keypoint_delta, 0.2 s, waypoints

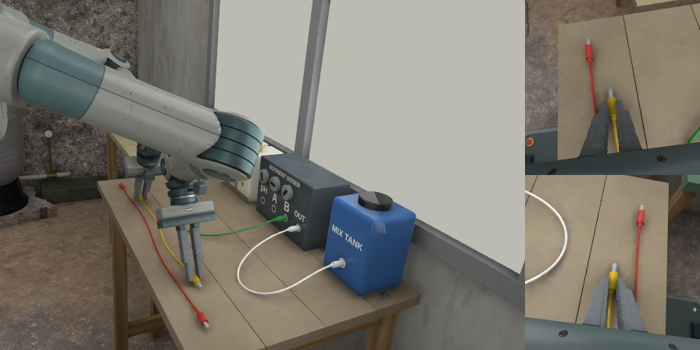R -105 575 863, 24 88 -41, -86 0 -50, 13. L -341 575 1285, -24 88 41, 87 0 50, 13. Base. Camera 591, 3 34 94, 100 -9 0

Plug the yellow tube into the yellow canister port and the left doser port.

R494474503496501505521502515 L498481496502502494523502511 B500500500
